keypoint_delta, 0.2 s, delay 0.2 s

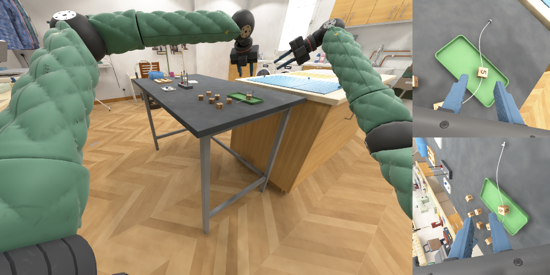R 359 51 781, -75 59 31, 58 80 -13, 24. L 192 86 727, 32 79 52, 90 -9 -42, 40. Camera 1108, 0 53 85, 100 0 0

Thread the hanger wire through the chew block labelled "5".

R501501500500500500499500500 L493495494504492506505494507
